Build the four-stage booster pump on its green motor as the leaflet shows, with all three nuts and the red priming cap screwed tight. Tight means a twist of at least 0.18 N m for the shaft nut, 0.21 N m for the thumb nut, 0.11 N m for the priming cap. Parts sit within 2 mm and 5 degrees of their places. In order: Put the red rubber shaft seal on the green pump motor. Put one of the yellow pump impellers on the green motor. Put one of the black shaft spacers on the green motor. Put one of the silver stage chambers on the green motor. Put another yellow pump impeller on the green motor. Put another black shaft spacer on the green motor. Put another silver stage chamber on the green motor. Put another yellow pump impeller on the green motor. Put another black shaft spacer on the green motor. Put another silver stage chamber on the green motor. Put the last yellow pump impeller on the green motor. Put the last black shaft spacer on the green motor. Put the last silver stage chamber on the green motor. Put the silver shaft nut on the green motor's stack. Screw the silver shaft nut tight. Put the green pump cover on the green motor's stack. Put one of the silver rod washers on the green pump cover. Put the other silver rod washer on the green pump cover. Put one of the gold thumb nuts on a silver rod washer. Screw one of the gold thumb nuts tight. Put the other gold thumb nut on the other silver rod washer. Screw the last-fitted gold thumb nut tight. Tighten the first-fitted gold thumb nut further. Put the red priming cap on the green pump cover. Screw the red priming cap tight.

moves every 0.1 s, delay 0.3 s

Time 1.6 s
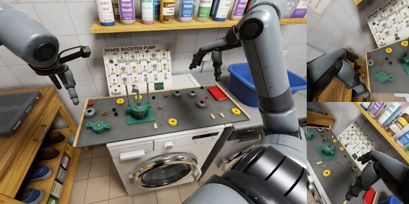C541 R548566364500600501445499583096t517487622i529606624m506607625r482607621e595591304 L429571341500600501555501417096t517513622i529394623m506393625r482393621e391536248 E466541

hold
R500497500 L500497500
R500490500e500490500 L500490500e500491500
R500482500e500482500 L500482500e500482500
R500476499e500477501 L500476499e500477500
R500475499e500477502 L500475499e500478500
R500477499e500478501 L500477500e500478500
R500483500e500482498 L500483500e500481500
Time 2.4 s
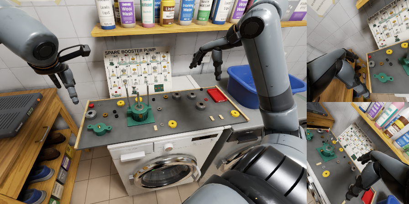C541 R548565364500600501445499583096t517487622i529606624m506607625r482607621e595591304 L429571341500600501555500417096t517513622i529394623m506393625r482393621e391537248 E466541

R500492500e500490497 L500491500e499488500
L500498500e499495499
hold
hold
hold
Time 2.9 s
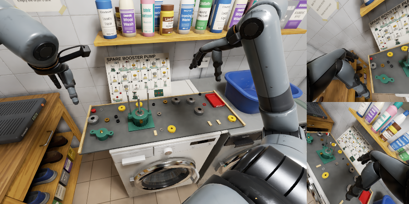C541 R548566364500600501445499583096t517487622i529606623m506607625r482607621e595591304 L429571341500600501555501417096t517513622i529394623m506393625r482393621e391536248 E466541

R500499500
B499500497
B498500489
B496500479
B494500468
R503500499 L503499500 B491500460
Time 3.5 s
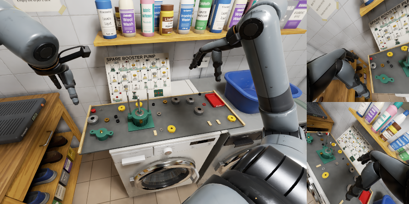C541 R548566364500600501445499583096t517487622i529606623m506607625r482607621e595591304 L429571341500600501555500417096t517513622i529394623m506393625r482393621e391536247 E466541

B490500452
B488501445
R501499499 B487501439
B486501433
B485501429
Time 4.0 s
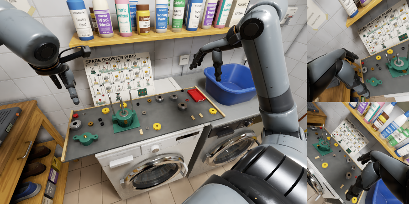C541 R548566364500600501445499583096t517487622i529606623m506607625r482607621e593591306 L430571341500600501555500417096t517513622i529394623m506393625r482393621e390536246 E466541

L501500500 B483501424
R501500499 B482501421
B482501418
B483502417
B483502417
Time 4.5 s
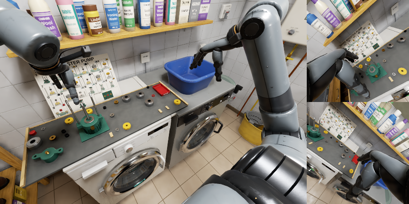C541 R548566364500600501445500583096t517487622i529606623m506607625r482607621e592591307 L430572341500600500555500417096t517513622i529394623m506393625r482393621e390536245 E466541

B483502419
B483501423
B484501426
B485501430
B486501434
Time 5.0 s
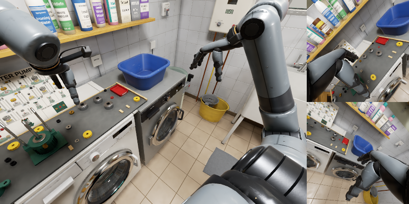C541 R548566364500600501445499583096t517487622i529606623m506607625r482607621e592591307 L430572341500600500555500417096t517513622i529394623m506393625r482393621e389536245 E466541

B487501441
B488501449
R498499500 L499500499 B490501457
B493501465
L498500499 B495501474
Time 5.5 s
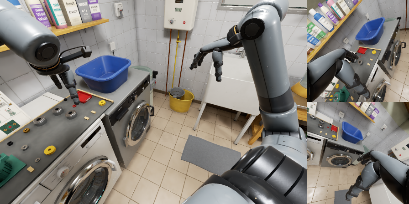C541 R548566364500600501445499583096t517487622i529606623m506607625r482607621e593591306 L430572341500600501555500417096t517513622i529394623m506393625r482393621e390536246 E466541

B496501483
R497500501 L497500500 B498500492
R498500500 L498500499 B504500498
B514500500
B527500499
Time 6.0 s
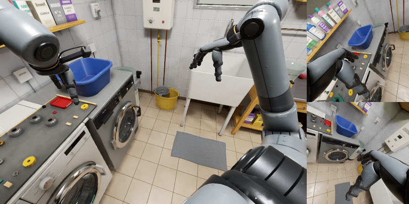C541 R548566364500600501445499583096t517487622i529606623m506607625r482607621e595591304 L430571341500600501555500417096t517513622i529394623m506393625r482393621e390536248 E466541

B539500497
B549500497
B556500497
B561500497
B563500497
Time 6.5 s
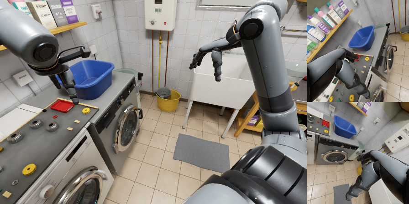C541 R548565364500600501445499583096t517487622i529606623m506607625r482607621e596591302 L429571341500600501555501417096t517513622i529394623m506393625r482393621e392536246 E466541

B561500498
B557500499
B551500499
B541500499
B530500499
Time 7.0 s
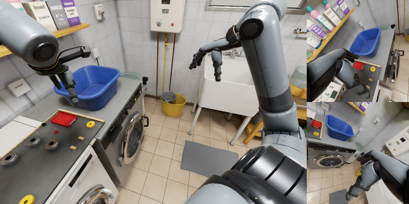C541 R548566364500600501445500583096t517487622i529606623m506607625r482607621e597591301 L429572341500600501555500417096t517513622i529394623m506393625r482393621e393536245 E466541

B518500500
B506500502
B500500509
B501500519
R499499499 B502500531
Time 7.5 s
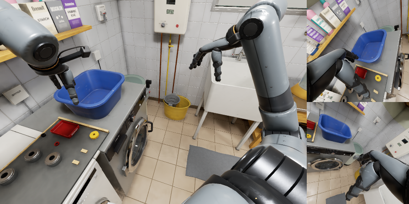C541 R548566364500600500445500583096t517487622i529606623m506607625r482607621e596591303 L430572341500600500555500417096t517513622i529394623m506393625r482393621e391536247 E466541

L496502502 B503500541
B504500550
R498500500 L498500499 B505500556
B506500562
R500499498 L500499498 B506500568
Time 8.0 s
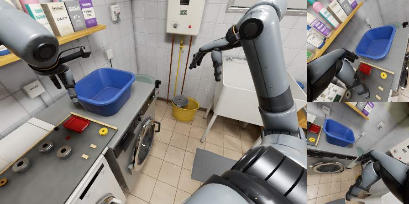C541 R548566364500600501445499583096t517487622i529606623m506607625r482607621e597591301 L429572341500600501555500417096t517513622i529394623m506393625r482393621e391536249 E466541

B506500573
R498500500 B507501577
L499500499 B507501580
R499499500 B507501581
B507501580
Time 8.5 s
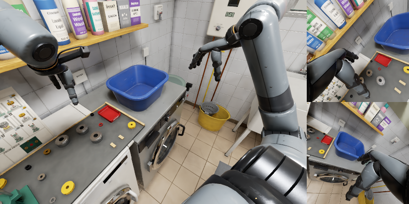C541 R547566364500600501445499583096t517487622i529606623m506607625r482607621e597591301 L429571341500600501555500417096t517513622i529394623m506393625r482393621e391536250 E466541

B507501578
B506501575
B506501570
B506501564
B505500558
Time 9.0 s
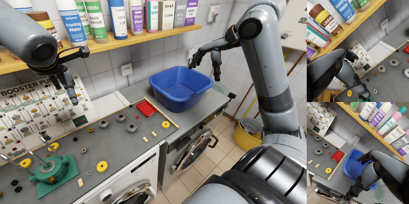C541 R547565364500600501445499583096t517487622i529606623m506607625r482607621e598590301 L429572341500600501555500417096t517513622i529394623m506393625r482393621e391536250 E466541

R501500499 B504500550
L501499500 B504500542
R502500499 L502499500 B503500532
B502500523
B501500513
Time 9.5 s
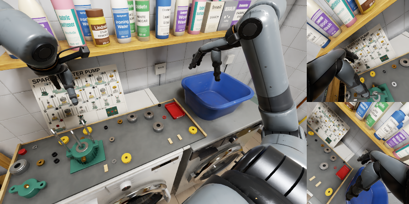C541 R547565364500600501445500583096t517487622i529606623m506607625r482607621e597590302 L429572341500600501555500417096t517513622i529394623m506393625r482393621e391536249 E466541

R502500499 L502500500
hold
hold
hold
hold
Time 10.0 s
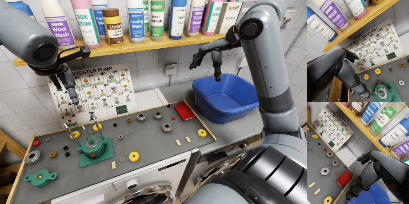C541 R548566364500600501445499583096t517487622i529606623m506607625r482607621e595591304 L429572341500600501555500417096t517513622i529394623m506393625r482393621e391536248 E466541

hold
L501500500500500499500
L505501499501500496500
L509503499502500492500
L513505499503500488500e495506495
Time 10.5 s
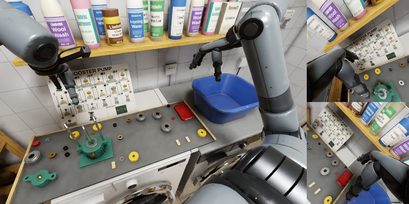C541 R548566364500600501445499583096t517487622i529606623m506607625r482607621e595591304 L429572341500600501555500417096t517513622i529394623m506393625r482393621e391536248 E466541

L518505498503500483500e494508494
L523504497503499477500e492511492
L527500495504497472500e490514489
L530496494504496468500e489515486
L531489493504494463500e488517483
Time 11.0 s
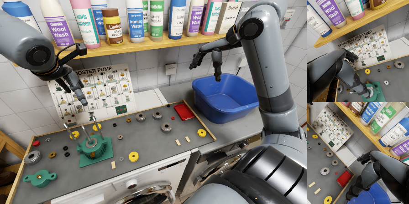C541 R548565364500600501445499583096t517487622i529606623m506607625r482607621e595591304 L438573340522597505554491417096t517513622i529394623m506393625r482393621e388539246 E466541

L530481492503492458500e488521482
L526473491501490454500e488521479
L518465492499487450500e488523476
L508456493497485446500e489523474
L494451494495483443500e490523471
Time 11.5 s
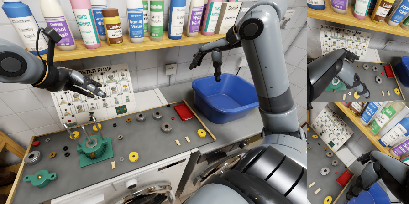C541 R548566364500600501445499583096t517487622i529606623m506607625r482607621e595591304 L456567337577562516547462421096t517513622i529394623m506393625r482393621e383548238 E466541

L478451496492481440500e491522467
L461454499490479437500e493523466
L444461501488477435500e495520465
L429474500486476434500e497518464
L418488499484475432500
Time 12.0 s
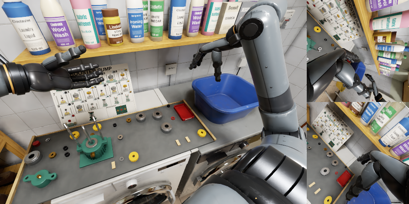C541 R548566364500600501445499583096t517487622i529606623m506607625r482607621e595591304 L453539335585471544507423436096t517513622i529394623m506393625r482393621e377559224 E466541

L412501495484475430500
L413508490485477427500
L420509486489480425500
L434505483493484425500
L448503481497487427500
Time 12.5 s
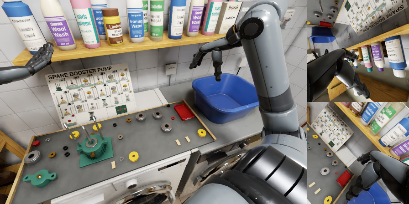C541 R548565364500600501445499583096t517487622i529606623m506607625r482607621e595591304 L408529335486439578439444444096t517513622i529394623m506393625r482393621e376566205 E466541

L460504480500489429500
L469506478502490431500
L477509477502490434500
L482512476501490437500
L486517474499489442500
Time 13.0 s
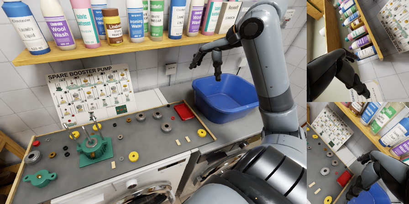C541 R548565364500600501445499583096t517487622i529606623m506607625r482607621e595591304 L376535325430517570439537430096t517513622i529394623m506393625r482393621e377570195 E466541

L486524471495487450500
L484531467490487461500
L483536463484488472500
L484539460480491482500e506489472
L487538459479494488500e506485475
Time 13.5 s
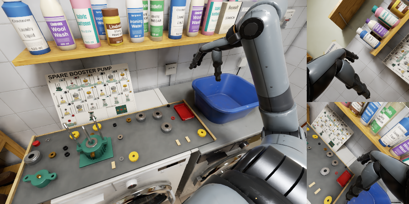C541 R548565364500600501445499583096t517487622i529606623m506607625r482607621e595591304 L368548310470577557515563423096t517513622i529394623m506393625r482393621e379575190 E466541

L491534461479496490500e506485477
L496529464480498492500e505486483
L500523469483499494500e505487485
L502517474486500495500e504488488
L502512479488500496500e502490493
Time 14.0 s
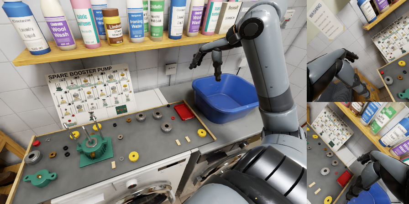C541 R548565364500600501445499583096t517487622i529606623m506607625r482607621e595591304 L362568288491597523540525412096t517513622i529394623m506393625r482393621e382571176 E466541

L502509484491500496500e502492494
L502505490494501497500
L501502495
L500501498499500500500
hold
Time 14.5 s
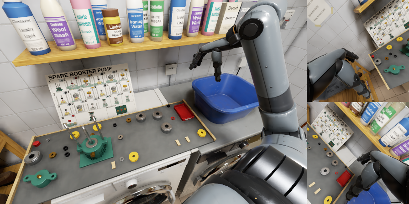C541 R548566364500600501445499583096t517487622i529606623m506607625r482607621e595591304 L363577275500600502541502409096t517513622i529394623m506393625r482393621e385567170 E466541

hold
E507503
E529514
E558527
E578536
E577536
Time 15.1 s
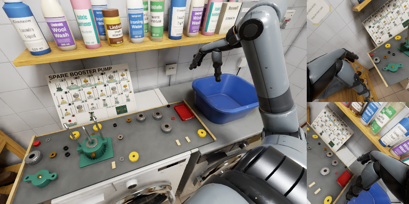C541 R549566364500600501445499584096t517487622i529606623m506607625r482607621e595591303 L364577275500600500540500408096t517513622i529394623m506393625r482393621e384566171 E466542

E554525
hold
hold
hold
hold
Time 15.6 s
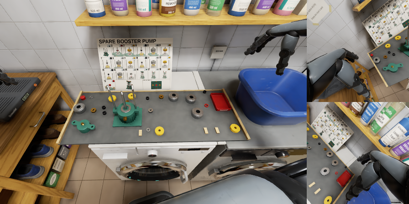C550 R590563341500600501476499597096t517487622i529606623m506607625r482607621e614588268 L387574318500600500507500400096t517513622i529394623m506393625r482393621e372563213 E486551

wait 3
Rm500495500r500499500
Rm500471496r502482501
Rm500447478r504452490
Ri500499500m500447461r505438462
Rm500467456r503456450
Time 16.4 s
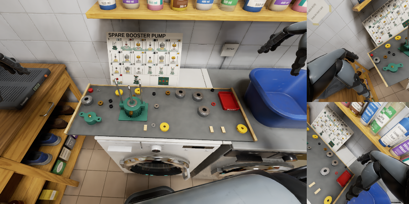C551 R594562337500600501479499598096t517487622i529606623m506606625r482607621e616587264 L390573323500600500503500400096t517513622i529394623m506393625r482393621e371562218 E488552

Rr501481462
Rr500497480
Rr500500492
R500500501t500502501i499494502m500500499r500500495
R501504507t500507502i499487502e504496496
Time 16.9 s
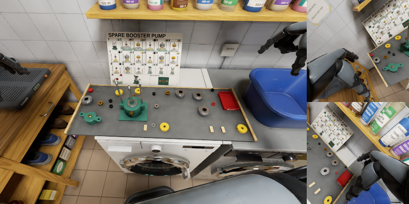C551 R594562337500600501479499598071t517487622i529605624m506544579r487541575e616587264 L390573323500600500503500400096t517513622i529394623m506393625r482393621e371562218 E488552

R503509515500499500500t500511502i499484499e508490490
R504521521t500510501i499489497e509488483
R504532525500498500500t500511498i499491490e505495484
R503541525t500510493i499489485e499506490
R501545524501497500500t500511488i499489488e496512494
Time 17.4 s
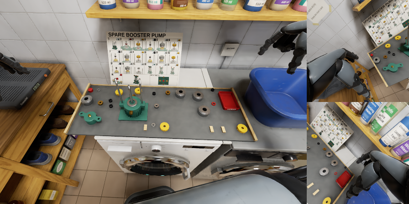C551 R595564341500600500479500598058t517493624i528592625m506544575r487540567e618585262 L390573323500600500503500400096t517513622i529394623m506393625r482393621e371562218 E488552

R498547521501496500500t500512486i499490493
R496548518501497500500t500511490i500497499
R494549514501497500500t500510495i500496500
R492550511500496500500t500503500i499494498m500500499r500500499
R490550508500496500500t500501499i500498499r500500499
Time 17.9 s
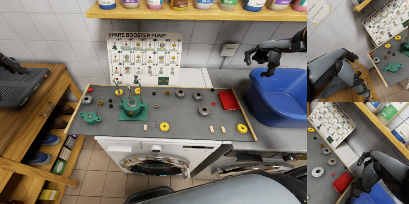C551 R596585353500600500474500597031t517512613i527575609m506544575r487540567e618587257 L390573323500600500503500400096t517513622i529394623m506393625r482393621e371562218 E488552

R488550506501496500500t500501499i500497499
R486550504501497500500t501509497i500493498m500500498r500500498
R486549501500497500500t500501500i500501501m500500501r500500501 L500500500
R487546500500497500500t500500501m500500501
R488541500501498500500t500497501
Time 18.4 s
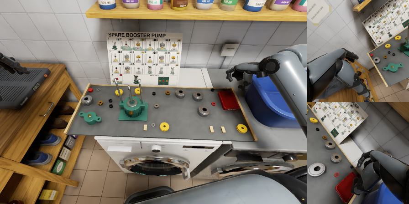C551 R591612359500600500467500594021t517520608i526570608m506544574r487540566e614594254 L390573323500600500503500400096t517513622i529394623m506393625r482393621e371562218 E488552

R491533499501498500500t500499500
R494525499i500501500
R497514499
hold
R500500500
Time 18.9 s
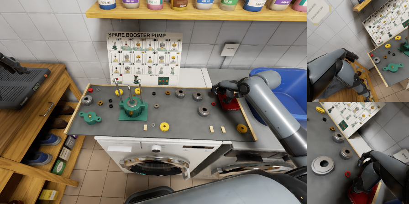C551 R585635360500600500463500593019t518522608i526570609m506544575r487540567e609601251 L390573323500600500503500400096t517513622i529394623m506393625r482393621e371562218 E488552

hold
R500500500
R498504500
R495509501500499500500
R495512501
R497513501
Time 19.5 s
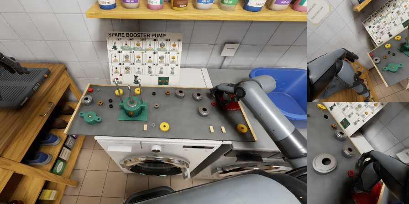C551 R584639360500600500463500593019t518522608i526571609m506544575r487540567e609602250 L390573323500600500503500400096t517513622i529394623m506393625r482393621e371562218 E488552

R499512500
R500510500
R500509500
R500507500
hold
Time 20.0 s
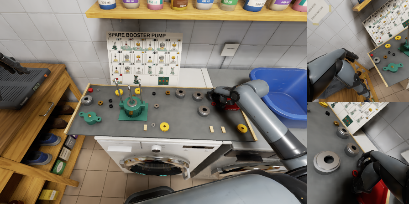C551 R582645360500600500462500592019t518522608i526571609m506544575r487540567e607604250 L390573323500600500503500400096t517513622i529394623m506393625r482393621e371562218 E488552

R500501500
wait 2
Rt500505500i500495500
R500500500
hold
Ri500495500
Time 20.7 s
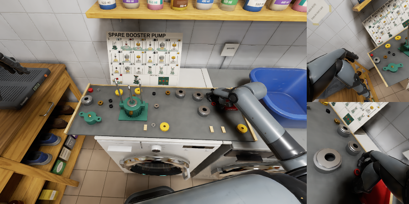C551 R582648360500600500462500592019t518522608i526571609m506544575r487540567e606605250 L390573323500600500503500400096t517513622i529394623m506393625r482393621e371562218 E488552

Rt500501500i500495500
Rt500502500
Rt500503500i500495500
Rt500503500i500495500
Rt500499500i500499500
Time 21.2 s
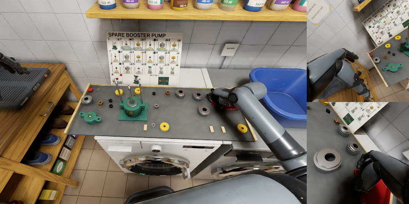C551 R582648360500600500462500592010t518527608i525563609m506544575r487540567e606605250 L390573323500600500503500400096t517513622i529394623m506393625r482393621e371562218 E488552

Rt500501499i500498499m500500498r500500498
Rt500503498i500498498m500500497r500500497
Rt501505498i500496498
Rt500504499m500500497r500500497
Rm500500497r500500497
Rm500500497r500500497
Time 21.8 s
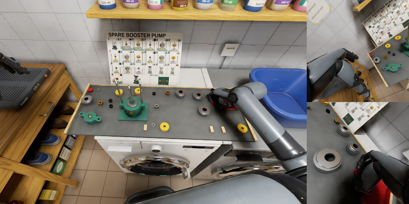C551 R582648360500600500462500592007t517528607i525561609m506544573r487540565e606605250 L390573323500600500503500400096t517513622i529394623m506393625r482393621e371562218 E488552

Rm500500497r500500497
R501499500
Rm500500497r500501498
R500496500
R498490500
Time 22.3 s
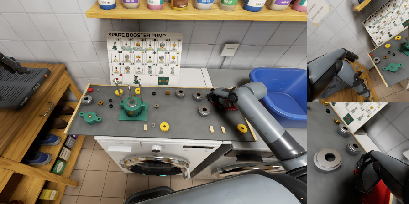C551 R582648360500600500462500592007t517529607i525561609m506544569r487540561e606605250 L390573323500600500503500400096t517513622i529394623m506393625r482393621e371562218 E488552

R493484501t501503499m500500499r500501499
R485478502499499500500
R476474504499497500500
R467472505499497500500
R461470506499497500500
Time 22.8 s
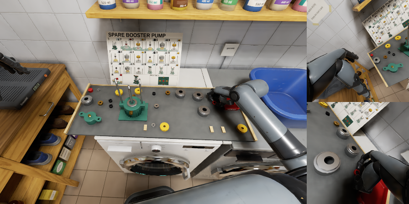C551 R581644360500600500462500592007t517529607i525561609m506544566r487541559e607604251 L390573323500600500503500400096t517513622i529394623m506393625r482393621e371562218 E488552

R458469506500496500500
R457470505500495500500
R457471504500495501500
R456472503500495501500
R455472501500495500500
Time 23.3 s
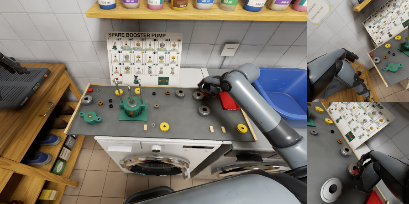C551 R563628363500600499457501590007t517529608i525561609m506544565r487542558e607603261 L390573323500600500503500400096t517513622i529394623m506393625r482393621e371562218 E488552

R455473500500495500500
R455474499500495501500
R455474497500495501500
R455475495500495500500
R454476493501495500500
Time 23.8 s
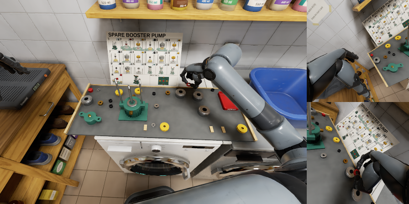C551 R539613364501600499449501586007t517529608i525561609m506544565r487542558e601600278 L390573323500600500503500400096t517513622i529394623m506393625r482393621e371562218 E488552

R454476491501495501500
R454477490500495501500
R454478489500495500500
R454479487500495500500
R454481485500496500500
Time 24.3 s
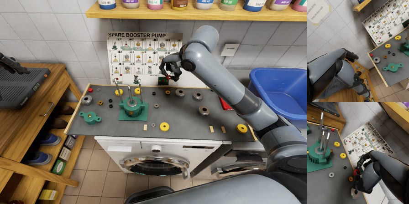C551 R515600361500600500441500581007t517529608i525561609m506544565r487542558e591597294 L390573323500600500503500400096t517513622i529394623m506393625r482393621e371562218 E488552

R453484484500496501500
R453487483500496501500
R458496484500497501500
R467509487501498500500
R478518491
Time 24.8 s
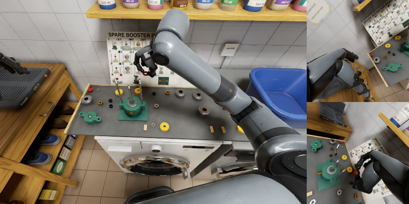C551 R489589354500600500434500576007t517529608i525560609m506544565r487542558e574593308 L390573323500600500503500400096t517513622i529394623m506393625r482393621e371562218 E488552

R491519496500499501500
R499516500
hold
R501502500
hold
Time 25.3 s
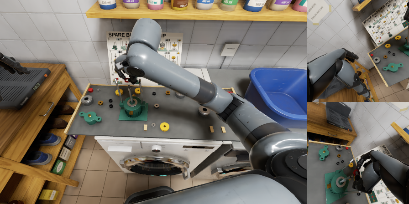C551 R474594348500600500432500573007t517529608i525560609m506544565r487542558e565593310 L390573323500600500503500400096t517513622i529394623m506393625r482393621e371562218 E488552

hold
R500503500500500499500
R501506501500500497500
R500506501500500497500
R500506501499500497500
